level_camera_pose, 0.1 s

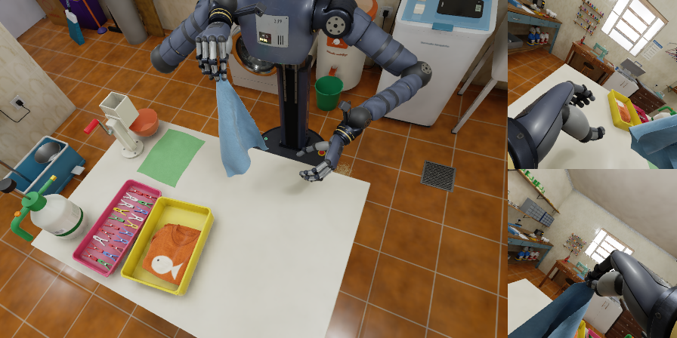R -140 487 586, -7 70 -72, -8 -72 -69, 0, tips 14 45 124, 22 51 126, 5 52 126, -12 46 122, -28 49 110. L 55 779 498, -94 34 -7, -7 0 100, 58, tips 15 -10 124, 21 -83 125, 4 -83 125, -13 -83 122, -27 -86 109. Base. Camera 1879, -10 84 53, 99 12 0
R465622396493570428492428431000t500500500i500500500m500500500r500500500l500500500 L514695375406534493493500600058t500500500i500500500m500500500r500500500l500500500 B500500500

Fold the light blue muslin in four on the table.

R465622397t505532482i496479490m500489494 L513695375406534494493500600058t500501500l499500500
